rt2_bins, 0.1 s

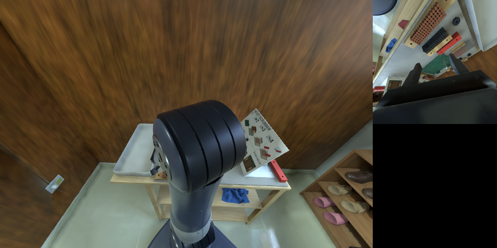R 327 -173 996, 24 -48 -84, 96 23 15, 73. Base. Camera 1 89 1566, 54 -58 -61, -73 -68 0

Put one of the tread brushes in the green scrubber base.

0 128 128 128 128 128 128 86 130 127 128
